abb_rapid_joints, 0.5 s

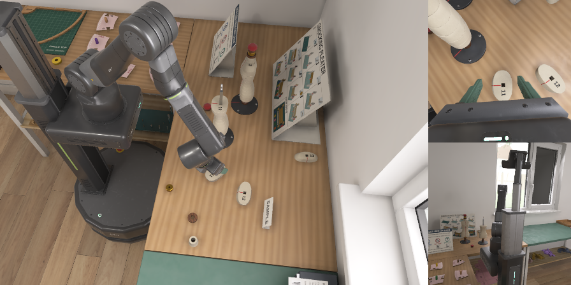R joints 27 52 92 45 41 63, 498 -161 61, 28 38 -88, 80 -60 0, 78. Torso joints 502. Base. Camera 541 -737 1096, -5 54 -84, 99 11 1
MoveAbsJ [27.2,52.1,91.6,45.2,40.9,63.5], vmax, fine, tool0;
g_MoveTo 78.2;
Set_torso [502.3];
Set_base [0.0,0.0,0.0];

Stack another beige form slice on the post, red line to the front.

MoveAbsJ [28.0,55.8,90.6,47.9,38.8,61.2], vmax, fine, tool0;
Set_base [0.0,-0.1,0.0];
